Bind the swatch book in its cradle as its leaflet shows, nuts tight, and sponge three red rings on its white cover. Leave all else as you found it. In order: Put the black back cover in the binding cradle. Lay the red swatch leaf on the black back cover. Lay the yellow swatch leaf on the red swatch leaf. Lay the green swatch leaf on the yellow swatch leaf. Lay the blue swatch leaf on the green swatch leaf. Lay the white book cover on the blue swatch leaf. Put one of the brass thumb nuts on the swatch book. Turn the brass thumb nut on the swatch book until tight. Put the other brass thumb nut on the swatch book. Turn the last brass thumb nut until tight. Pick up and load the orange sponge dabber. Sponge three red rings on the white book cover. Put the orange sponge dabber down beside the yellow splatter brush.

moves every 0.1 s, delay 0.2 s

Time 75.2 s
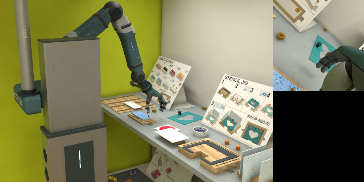C516 R523653700500600500590500545068t515505625i521588626m504588626e467519672

B565500500
B564500500
B561500500
B556500500
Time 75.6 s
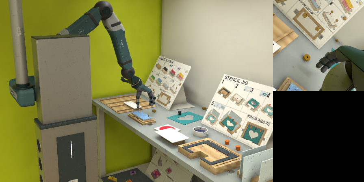C516 R509653725500600500590500545068t515505625i521588626m504588626e453519697

B549500500
B540500499
B530500499
B519500500
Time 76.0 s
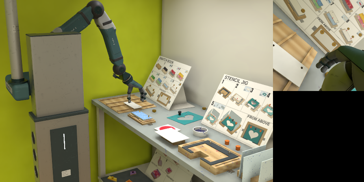C516 R497653746500600500590500545068t515505625i521588626m504588626e442519716

B508500500
hold
hold
hold
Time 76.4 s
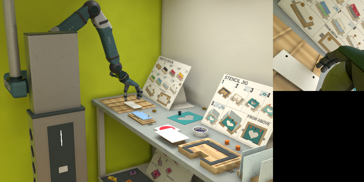C516 R494653751500600500590500544068t515505625i521588626m504588626e440519720

hold
R500505507500499500500
R500510515500497500500
R500515521500496499500
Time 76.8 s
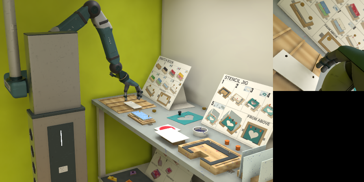C516 R494653752500600500590500545068t515505625i521588626m504588626e440520721

R500517522500496499500
R500516516500497499500
R499514509
R499513503
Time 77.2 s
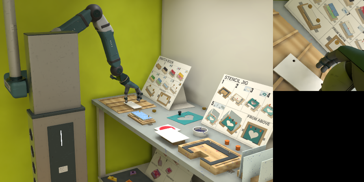C516 R494660760500600500587500550068t515505625i521588626m504588626e442527726

R499512501500500500500
R500508501
R500504500
hold
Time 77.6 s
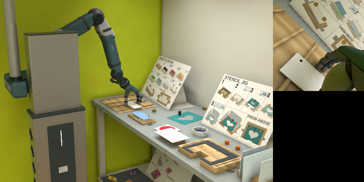C516 R494666761500600500586499550068t515505625i521588626m504588626e444531728

hold
Rt500504500i500496500m500495500
hold
Rt500504500i500496500m500495500
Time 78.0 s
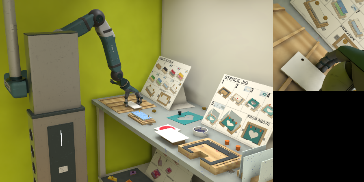C516 R494666761501600500586499550066t515506625i521588626m504588626e444531728

Rt500504500i500496500m500495500
Rt500504500i500496500m500495500
Rt500504500i500495500m500494500
Rt500499500i500495500m500500499
